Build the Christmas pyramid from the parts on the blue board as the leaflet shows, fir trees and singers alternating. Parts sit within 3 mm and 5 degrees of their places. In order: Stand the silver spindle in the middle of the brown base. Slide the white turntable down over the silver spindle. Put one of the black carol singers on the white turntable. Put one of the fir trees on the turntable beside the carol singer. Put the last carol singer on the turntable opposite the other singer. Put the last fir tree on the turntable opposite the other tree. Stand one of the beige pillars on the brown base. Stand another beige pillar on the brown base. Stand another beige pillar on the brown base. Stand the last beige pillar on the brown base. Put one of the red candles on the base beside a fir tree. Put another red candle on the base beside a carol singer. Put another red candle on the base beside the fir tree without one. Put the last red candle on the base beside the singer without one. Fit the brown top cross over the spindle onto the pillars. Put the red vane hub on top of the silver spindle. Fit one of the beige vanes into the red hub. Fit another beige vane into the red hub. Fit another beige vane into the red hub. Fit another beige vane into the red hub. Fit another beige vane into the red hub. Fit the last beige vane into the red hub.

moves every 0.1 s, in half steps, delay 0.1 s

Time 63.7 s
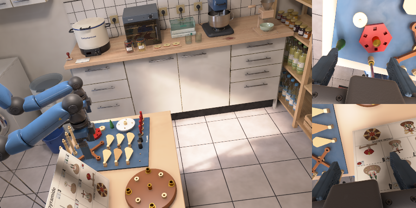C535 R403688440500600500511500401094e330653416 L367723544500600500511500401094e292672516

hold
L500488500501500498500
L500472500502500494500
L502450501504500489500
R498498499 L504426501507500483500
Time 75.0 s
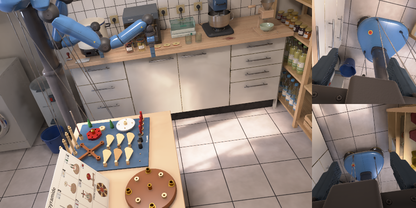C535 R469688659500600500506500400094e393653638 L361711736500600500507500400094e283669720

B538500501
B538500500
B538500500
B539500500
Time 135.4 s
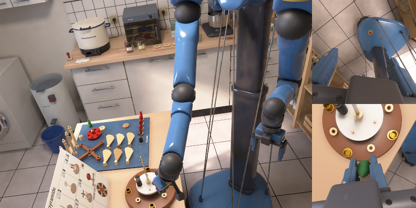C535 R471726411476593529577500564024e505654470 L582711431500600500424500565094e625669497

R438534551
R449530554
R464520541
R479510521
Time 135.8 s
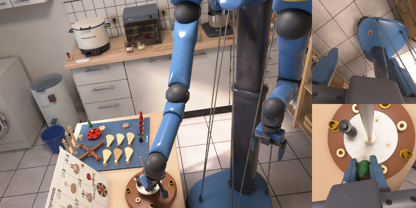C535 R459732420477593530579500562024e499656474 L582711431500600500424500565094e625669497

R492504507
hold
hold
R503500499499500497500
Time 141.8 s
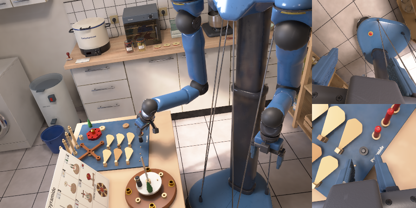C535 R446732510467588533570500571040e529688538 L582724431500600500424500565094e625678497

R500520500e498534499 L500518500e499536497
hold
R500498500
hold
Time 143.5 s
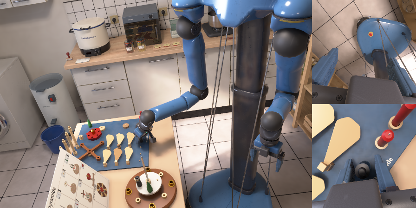C535 R440751516467588533571500571040e529695537 L582727431500600500424500565094e625685497

R500500500500500500460
hold
hold
hold
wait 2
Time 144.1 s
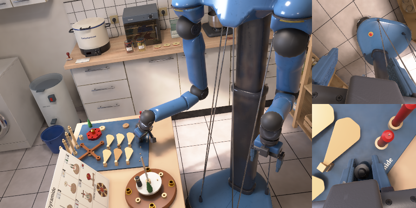C535 R440751516467588533571500571025e529695537 L582727431500600500424500565094e625685497

hold
hold
R499484497
R500468496500498500500
R504464486500494500500
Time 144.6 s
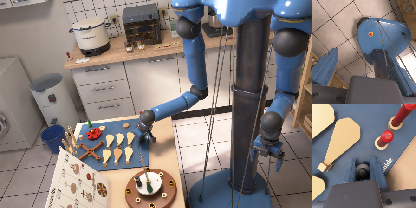C535 R440750516467588533571500571024e529695537 L582727431500600500424500565094e625685497

R511470470500490500500
R520474445501484498500
R526476424501476498500
R529476410498470499500
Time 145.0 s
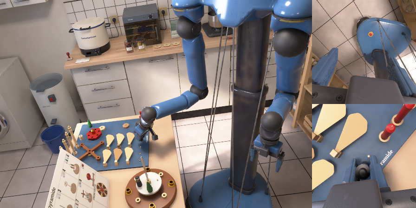C535 R443743509465588530565500576024e528695537 L582727431500600500424500565094e625685497

R533476403498468499500
R534476401499468497500
R534476401499468497500
R534476401498468499500
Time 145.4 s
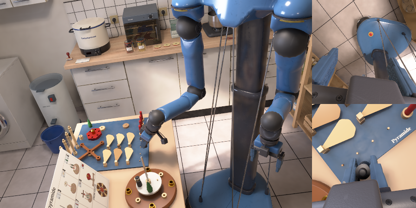C535 R450737488459589521545500589024e524695536 L582727431500600500424500565094e625685497

R534476401498468499500
R534476401499468497500
R534476401499468497500
R534476401499468497500
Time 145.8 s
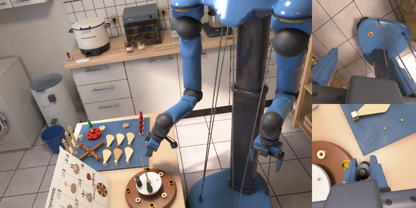C535 R457732466456589510522500598024e519696530 L582727431500600500424500565094e625685497

R535476402498468499500
R534478406498470499500
R528482414498472499500
R513502431499478497500
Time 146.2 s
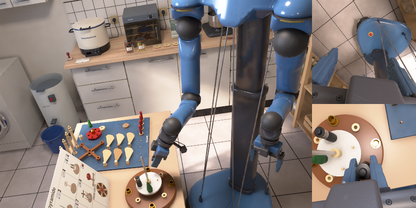C535 R465727444455589499498500600024e516694518 L582727431500600500424500565094e625685497

R500522452499484497500
R490532474500492500500
R485532489
R490520498
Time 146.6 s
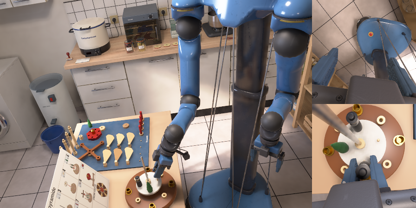C535 R466730433456590494486500599024e514693511 L582727431500600500424500565094e625685497

hold
R500500500
hold
R500500500500498500500
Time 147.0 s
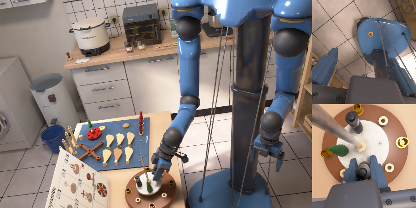C535 R465733432456590494486500599024e514693511 L582727431500600500424500565094e625685497

R501500498504498500500
R499500497508500497500
R499506497
R500514500503500499500
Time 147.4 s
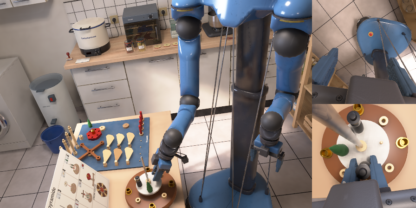C535 R464733432457590496485497599024e513693510 L582727431500600500424500565094e625685497

R501518503
R502518501
R502512501
hold
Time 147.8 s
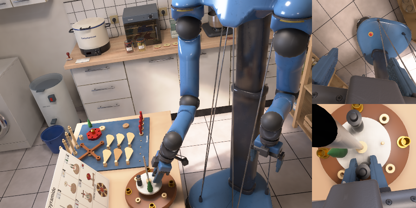C535 R465736432457590497485496599024e513693509 L582727431500600500424500565094e625685497

L500500500
hold
hold
R500498500500500500510
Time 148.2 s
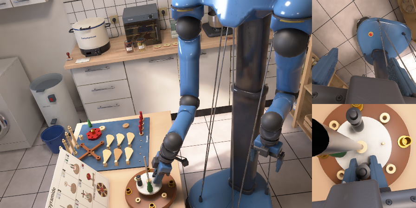C535 R465737432457590497485496599024e513693510 L582727431500600500424500565094e625685497

R500498500500500500508
hold
hold
hold
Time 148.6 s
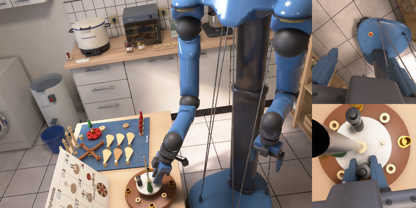C535 R465737432457590497485496599031e513693509 L582727431500600500424500565094e625685497

hold
hold
hold
hold
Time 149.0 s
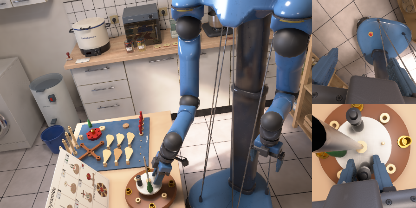C535 R465737432457590497485496599034e513693509 L582727431500600500424500565094e625685497

hold
hold
R508486501
R514468502
R519458502
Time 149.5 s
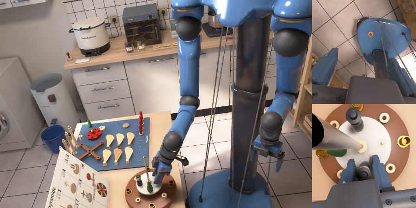C535 R465736432458590497485496599032e513693510 L582727431500600500424500565094e625685497

R522456501
R523456502
R519460506500500500514
R517466521
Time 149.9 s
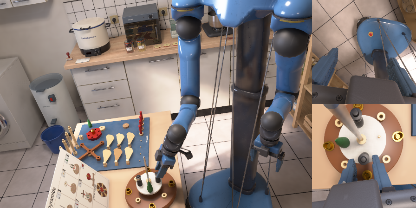C535 R470726432457590497485496599032e514693509 L582727431500600500424500565094e625685497

R517472540501502503500
R517476565500502504500
R514480585498502504500
R496486597498504504500
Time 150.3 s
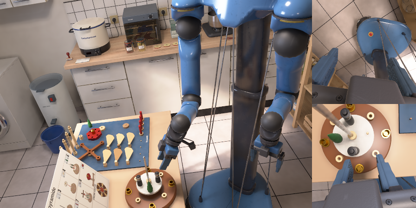C535 R474719441456590497486496599046e517694516 L582727431500600500424500565094e625685497

R474492598500504504500
R452500588500502504500
R434508578499502506500
R428512573499504506500
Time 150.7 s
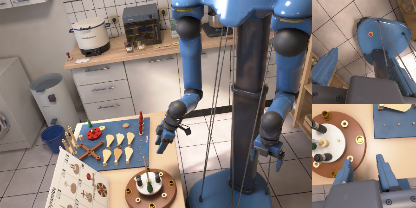C535 R469717462453588497487497599046e521696534 L582727431500600500424500565094e625685497

R426512572
R426512572500502504500
R426512572499502506500
R425512574499502506500
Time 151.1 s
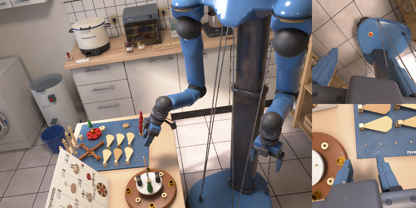C535 R453720478451587497490498599046e527695541 L582727431500600500424500565094e625685497

R423512573499504506500
R424512571499504506500
R424512571
R423512573500502504500
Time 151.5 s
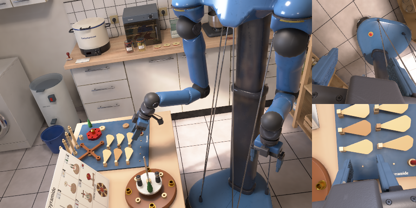C535 R436723495447585497492498600046e531695539 L582727431500600500424500565094e625685497

R423512573499502506500
R423512573499502506500
R423512573499504506500
R423512573
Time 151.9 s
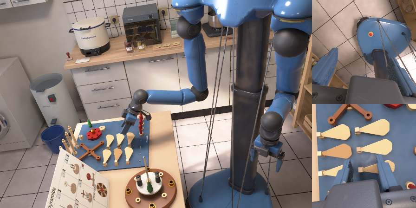C535 R420726511444583497493499600046e527695534 L582727431500600500424500565094e625685497

R423510573500502504500
R423510573499502506500
R423512573499504506500
R423510573
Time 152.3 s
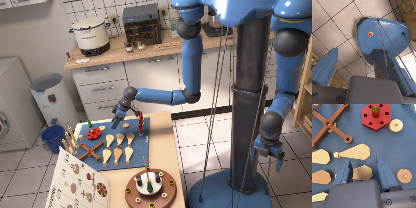C535 R403728527441581498495499600046e516695531 L582727431500600500424500565094e625685497

R425510574500502504500
R425510574499502506500
R426512572499504506500
R429510571
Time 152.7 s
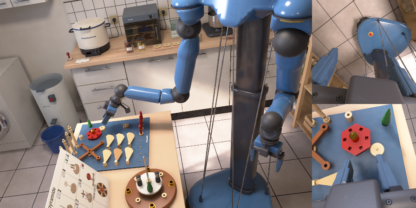C535 R387731544438579498497500600046e502694534 L582727431500600500424500565094e625685497

R434508564498502504500
R449506550
R465504535501502503500
R482502516
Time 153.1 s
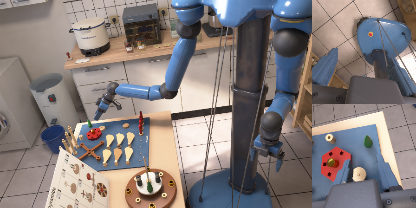C535 R373733558436577498498501600046e488689539 L582727431500600500424500565094e625685497

R497500503
R501498498500500500500
hold
R498502499
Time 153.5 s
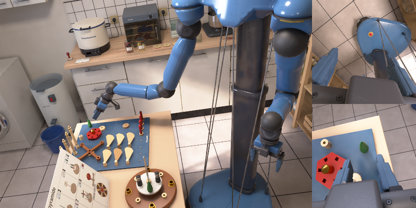C535 R370733560436577499499500600046e486688540 L582727431500600500424500565094e625685497

R488512501
R476526500
R466542498
R457550498
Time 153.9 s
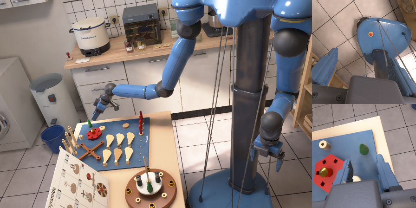C535 R368736560436577499499500600046e483687541 L582727431500600500424500565094e625685497

R459548499
R465542500500502500500
R473532501
R480522500
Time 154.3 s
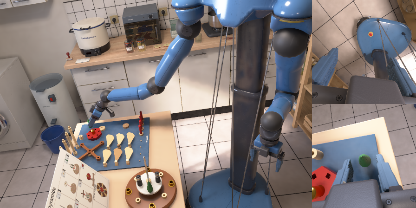C535 R359747559436577499499500600046e472681543 L582727431500600500424500565094e625685497

R491512500
hold
hold
R500498500500500500460
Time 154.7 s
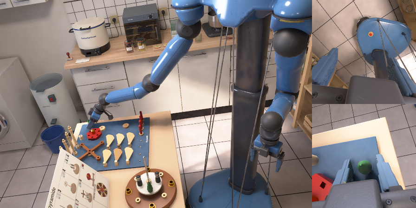C535 R356751560436577500500500600046e467677543 L582727431500600500424500565094e625685497

R500498500500500500460
R500500500500500500460
hold
hold
R500498500
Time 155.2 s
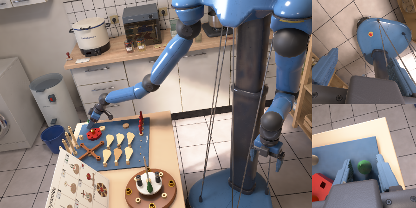C535 R356751560436577500500500600039e467677543 L582727431500600500424500565094e625685497

R500498500500500500468
hold
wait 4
R501482498
R504466495500498500500
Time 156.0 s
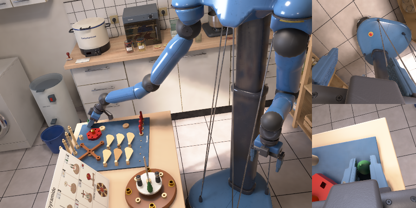C535 R356750560436577500500500600024e467677543 L582727431500600500424500565094e625685497

R514460482500496500500
R526456468500492500500
R542456446500488500500
R553456432500484500500
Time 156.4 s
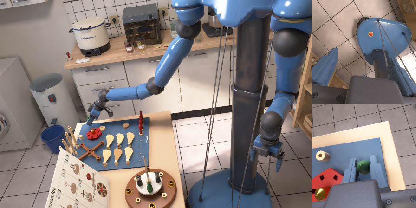C535 R359742556436577498496500600024e474682541 L582727431500600500424500565094e625685497

R560456426501482498500
R560456424499482497500
R559456423498482499500
R559456423498482499500
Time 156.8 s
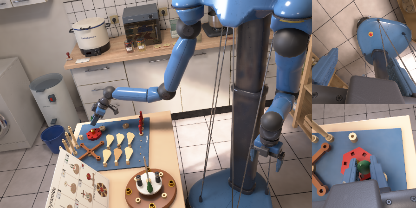C535 R372732540437577490484500599024e488689536 L582727431500600500424500565094e625685497

R560456424499482497500
R561456422501482498500
R559456421500480500500
R561458422498480499500
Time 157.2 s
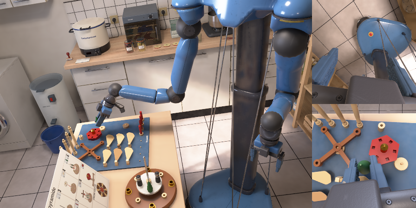C535 R385722523440578482471500596024e499693532 L582727431500600500424500565094e625685497

R561460422499482497500
R562464420501482498500
R563474419501480498500
R566488418499480497500
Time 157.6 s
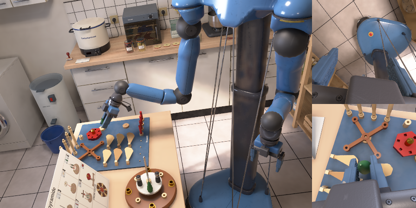C535 R399713506444578474458500591024e507695530 L582727431500600500424500565094e625685497

R566504416499480497500
R566516416498480499500
R566524418498480499500
R565530419501482498500
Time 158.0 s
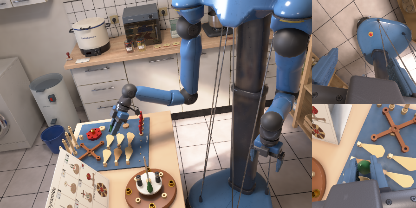C535 R414713488449579466445500584024e515695530 L582727431500600500424500565094e625685497

R565532419501482498500
R564532421500482500500
R564532421498482499500
R564532421499482497500
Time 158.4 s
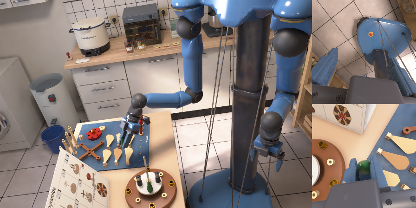C535 R429720470454580460434500575024e521696532 L582727431500600500424500565094e625685497

R564532421501482498500
R564532421501482498500
R563530423499482497500
R558528430499482497500
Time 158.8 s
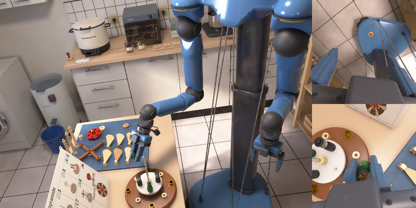C535 R443727452461580455425500566024e522696533 L582727431500600500424500565094e625685497

R546522446500486500500
R530514463500492500500
R514504482
R504500495
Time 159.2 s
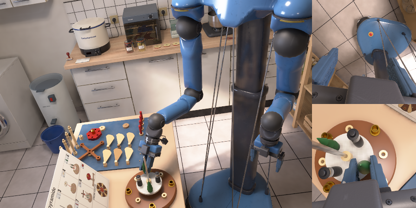C535 R453732440466580451419501558024e520696532 L582727431500600500424500565094e625685497

hold
hold
R502502501497498507500
R504506502496498514500
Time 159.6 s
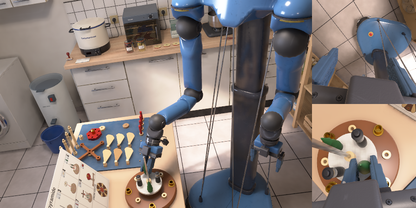C535 R454732439466580451418501558024e520696532 L582727431500600500424500565094e625685497

R502510501497500512500
R502514501498500504500
R500518500
R498518499
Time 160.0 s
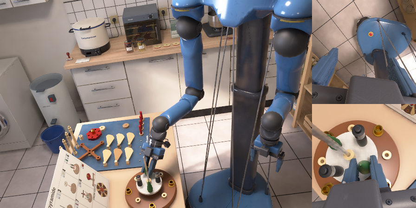C535 R454735439461577449418497557024e522695535 L582727431500600500424500565094e625685497

R499510502
R499502502
R500500500
hold
